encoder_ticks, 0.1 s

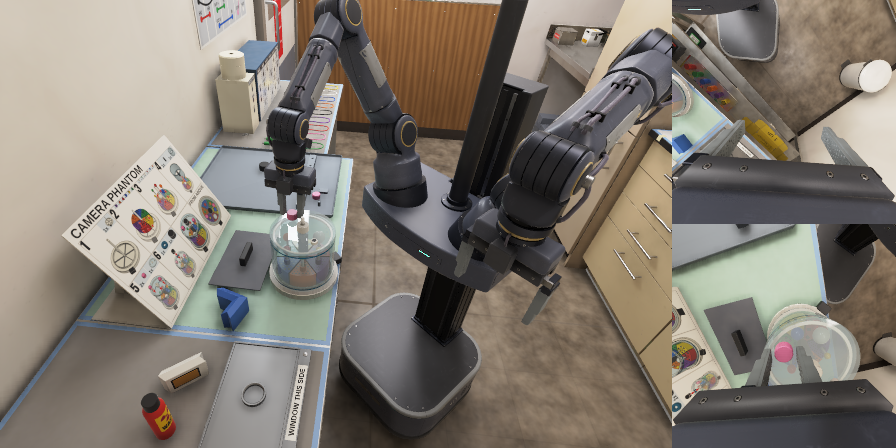R joints -3 23 10 105 -28 59 -6, 434 -175 177, 0 0 -100, -56 83 0, 35. L joints -17 5 -23 94 -18 80 -3, 397 323 307, 0 0 -100, 0 100 0, 110. Torso joints 574. Base. Camera 854 459 758, -52 -58 -63, -76 64 4
2018,2314,2164,3243,1734,2721,1981,35,1850,2105,1785,3115,1840,2959,2017,110,574,0,0,2048

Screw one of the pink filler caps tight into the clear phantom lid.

2063,2317,2220,3244,1712,2732,1692,35,1850,2105,1785,3115,1840,2959,2017,110,574,0,0,2048
